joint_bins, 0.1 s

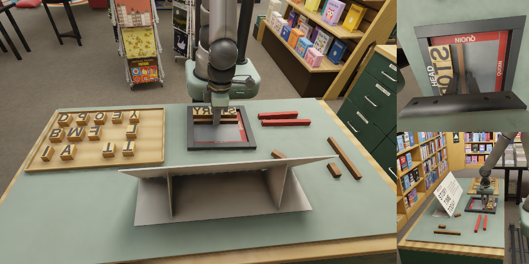R joints 15 12 11 138 -5 30 93, 367 -31 35, 0 0 -100, 100 -6 0, 21. Torso joints 518. Camera 896 -152 498, -71 8 -70, 10 100 2

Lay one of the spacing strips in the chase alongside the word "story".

128 128 128 128 128 128 128 60 128
